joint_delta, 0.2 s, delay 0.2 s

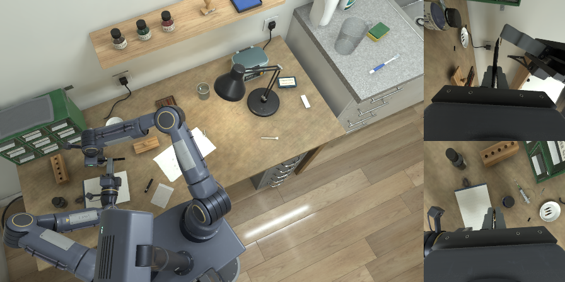R joints -2 64 47 80 -63 56 4, 537 99 171, 18 30 -94, 88 -48 1, 5. L joints 27 72 25 127 143 77 43, 496 36 153, 87 -49 0, 0 0 100, 9. Torso joints 526. Base. Camera -122 -101 1416, 32 -20 -92, -57 -82 -2

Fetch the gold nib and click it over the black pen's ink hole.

R495503493496500506505495 L500500500500500500500491 B500500500
